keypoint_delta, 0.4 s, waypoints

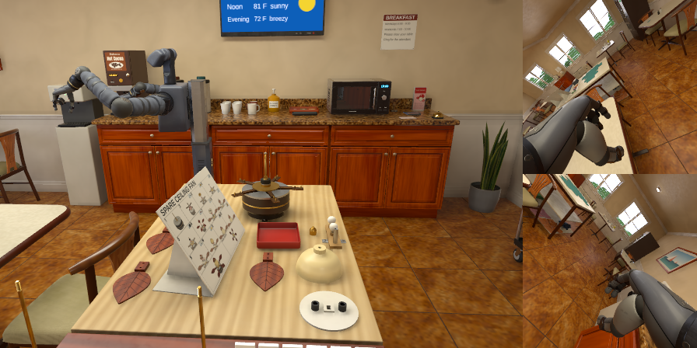R -992 374 2568, -29 94 18, -95 -28 -12, 42, tips 15 18 124, 24 75 125, 6 75 125, -10 40 66, -21 39 60. L -1011 261 1850, -17 98 -1, 98 17 2, 37, tips 15 -11 124, 15 -82 125, 7 -43 74, -10 -40 66, -22 -39 60. Base. Camera 1437, 0 32 95, 100 1 0

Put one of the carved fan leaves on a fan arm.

R499499499t500501501i500500500m501500500r500500500l500500500 L501500499504501500495499500t500500500i500500500m500500500r500500500l500500500 B539503581
